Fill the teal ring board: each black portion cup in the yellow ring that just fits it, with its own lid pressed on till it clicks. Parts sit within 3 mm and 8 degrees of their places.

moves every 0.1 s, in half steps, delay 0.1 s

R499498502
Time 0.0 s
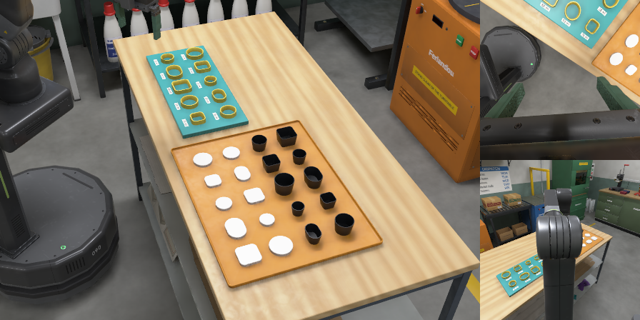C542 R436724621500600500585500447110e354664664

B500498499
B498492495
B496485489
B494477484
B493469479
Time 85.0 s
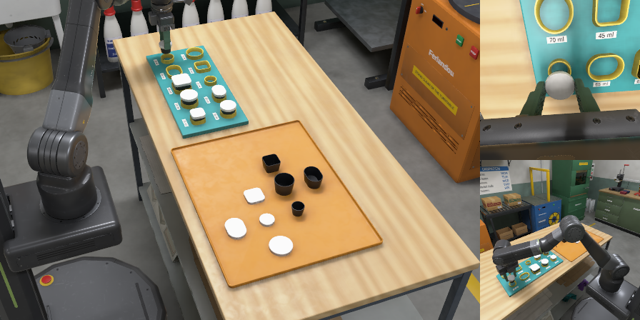C542 R442784703500600500534500406043e406693623

hold
R500498497
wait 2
R500510500
R502522501
R502530501
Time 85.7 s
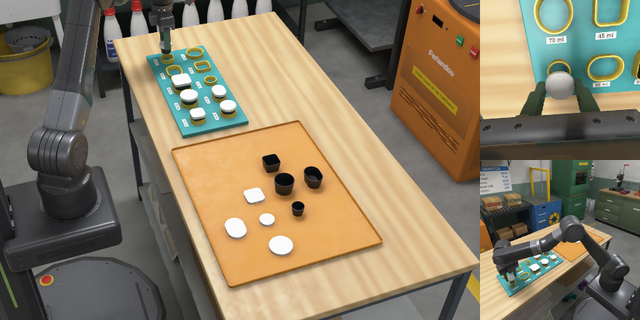C542 R442786703500600500534500406043e407694624

R501528498
R501524498
R498518499
R498512499
R498506499500500500513
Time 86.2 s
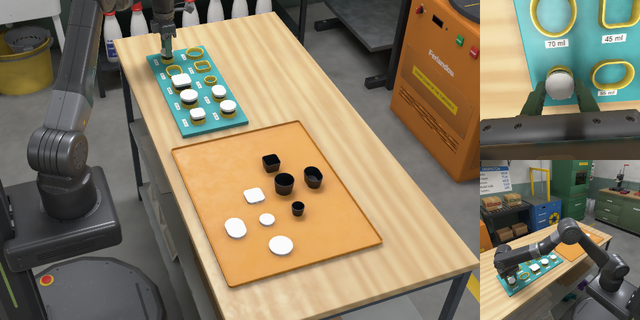C542 R443792703500600500534500406043e407696626

R500502497
hold
hold
hold
hold
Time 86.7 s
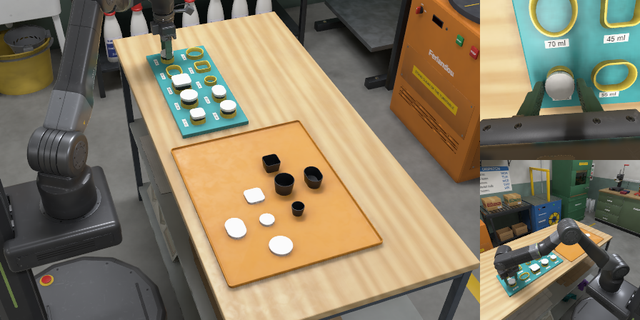C542 R442793703500600500534500406056e407697626

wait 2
R500486497
R501470493500500500507
R511456470
R524454445
R536464418
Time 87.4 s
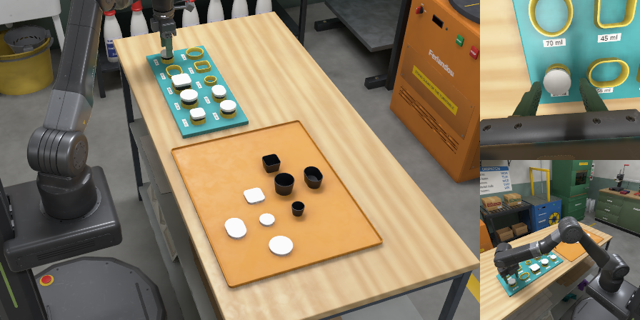C542 R443788701500600500534500406063e408694623

R541480405
R544490399
R544496399
R544498399
R544498399
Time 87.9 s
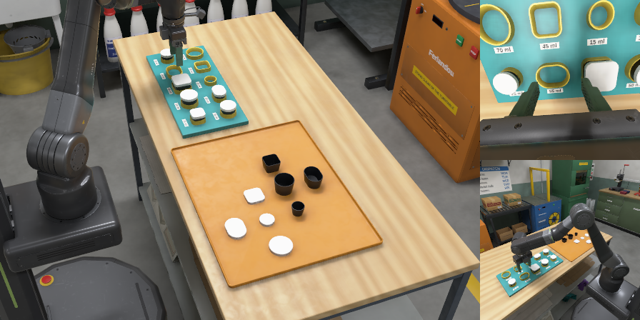C542 R454784677500600500534500406063e411681607

R544498399
R544498399
R544498399
R542498398
R544498399
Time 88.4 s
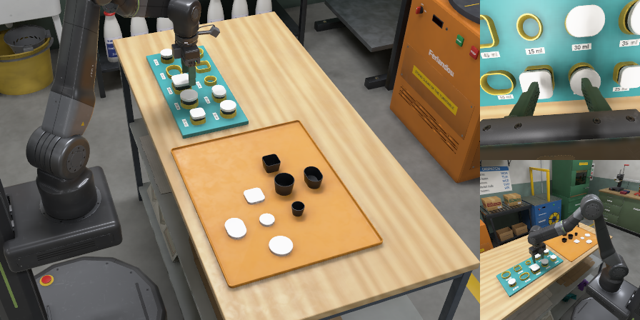C542 R467784647500600500534500406063e415672590

R544498399
R545498397
R545498397
R544498399
R542500400
